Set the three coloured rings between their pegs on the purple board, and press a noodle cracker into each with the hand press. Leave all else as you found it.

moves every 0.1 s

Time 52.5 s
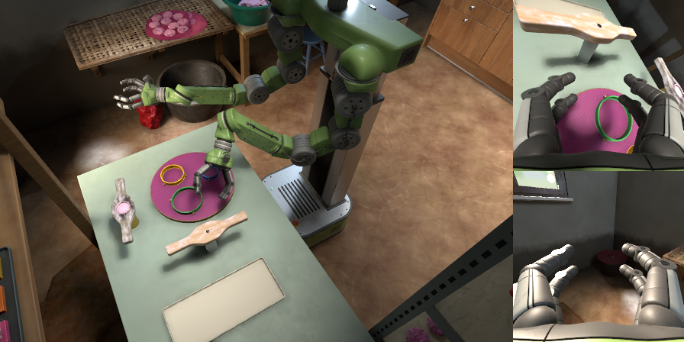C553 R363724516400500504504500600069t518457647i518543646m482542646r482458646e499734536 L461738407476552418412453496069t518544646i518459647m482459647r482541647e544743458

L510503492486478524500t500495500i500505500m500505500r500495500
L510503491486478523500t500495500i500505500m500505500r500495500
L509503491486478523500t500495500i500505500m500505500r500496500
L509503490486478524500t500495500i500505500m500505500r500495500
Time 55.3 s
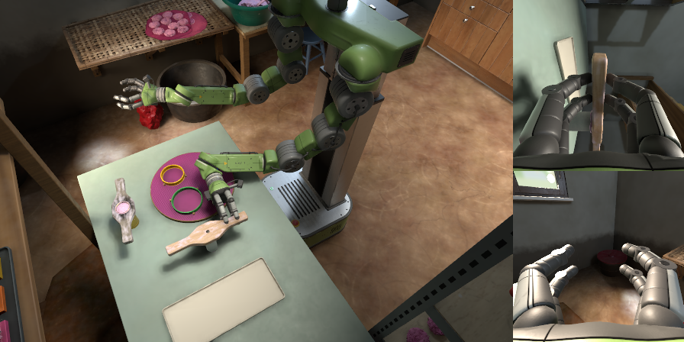C553 R363724517400500504504500600069t518457647i518543646m482542646r482458646e499734536 L480739382539500408500400500016t518516647i518484647m482484647r482516647e531743451

L501498500t500495498i500509496m500507497r500493497
L501487500t500486494i500523490m500520491r500480491
L501476500t500477489i500533482m500531483r500469483
L501469500t500475487i500533481m500534480r500469482
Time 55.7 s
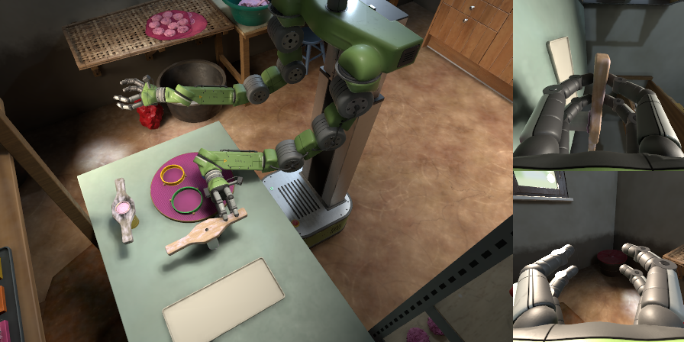C553 R363724516400500504504500600069t518457647i518543646m482542646r482458646e499734536 L480733382539500408500400499012t518515646i518487646m482484646r482512645e531742451

L502470500r500470483
L502480500r500472484
L501492500i500532482
hold
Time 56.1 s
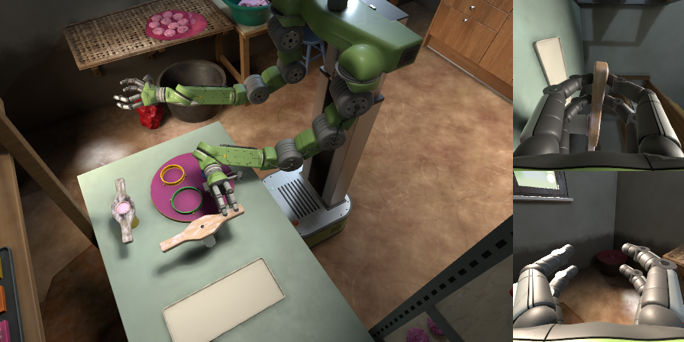C553 R363724517400500504504500600069t518457647i518543646m482542646r482458646e499734536 L480727382539500408500400500012t518515646i518487646m482485646r482512645e530741451

hold
R511500477488497498500 L487487494491508497500
R520500453475494495500 L473474489482517494500
R525500441470493494500 L465471487479523495500
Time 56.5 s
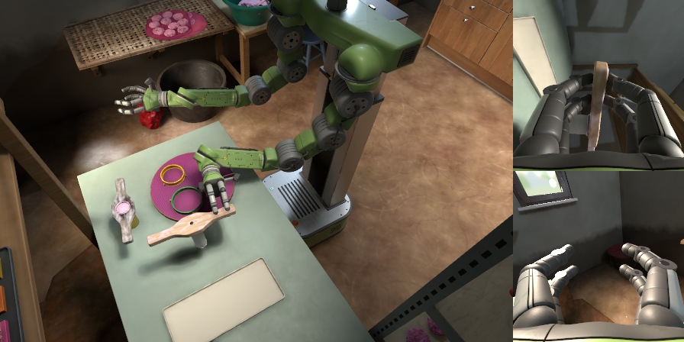C553 R368724504400505498500522598069t518457647i518543646m482542646r482458646e501734535 L472720378525484405495401515012t518515646i518487646m482485646r482512645e531742451

R525501441469492494500 L462473488480526496500
R525502441469492494500 L460476490482528498500
R525502441469492494500 L458477493485530499500
R524501442470492494500 L458481496489531500500
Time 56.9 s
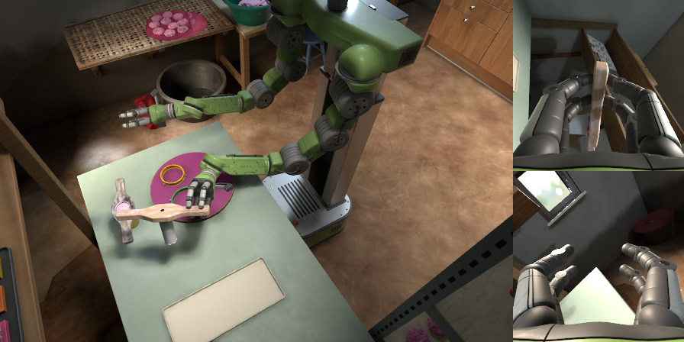C553 R379726479402510484494562578069t518457647i518543646m482542646r482458646e504736530 L454710374488462408502408538012t518515646i518487646m482485646r482512645e535744450

R524502442470492494500 L457482497491533500500
R524501441469492494500 L457485498494534500500
R525502442469492494500 L458487499497533500500
R524502442469492494500 L458489501501533499500
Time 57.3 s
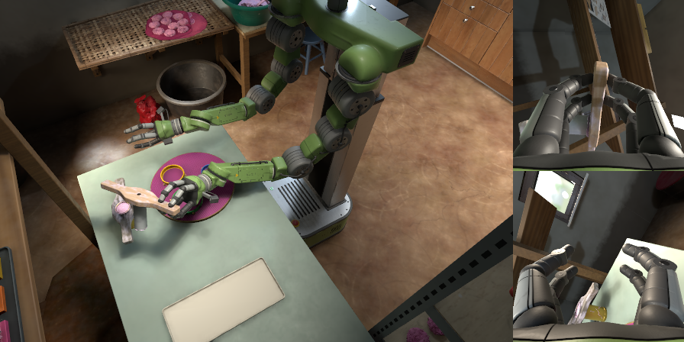C553 R389726454405508470494590543069t518457647i518543646m482542646r482458646e504738525 L434704374449456426520410539012t518515646i518487646m482485646r482512645e538745446

R524503442469492494500 L458491501503533497500
R524503443469492494500 L458493501506532495500
R523502446471492495500 L459495500508531493500
R515500466482495497500 L467496500509524492500r500472485
